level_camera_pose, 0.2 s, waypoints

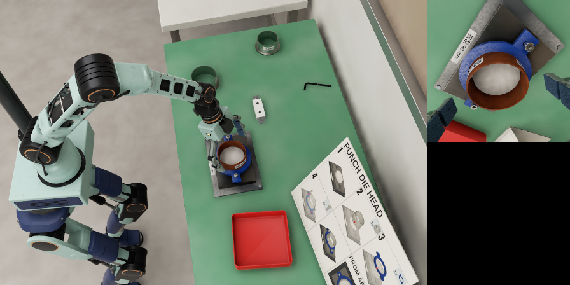R -49 1370 815, 28 95 -15, 48 -1 88, 138. Base. Camera 1446, -7 85 53, 100 8 0
R488842454528595485548499588138 B500500500

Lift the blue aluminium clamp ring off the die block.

R488847454
